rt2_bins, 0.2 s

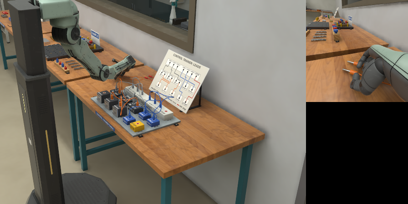R 586 491 13, -36 37 -86, 62 78 8, 9, tips 23 36 128, 24 76 130, 8 53 88, -13 48 78. Base. Camera -550 -1844 1078, 48 76 -44, 85 -53 1

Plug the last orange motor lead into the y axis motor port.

0 126 129 121 128 128 128 231 128 129 128 128 128 127 128 128 128 128 128 128 128 128 128
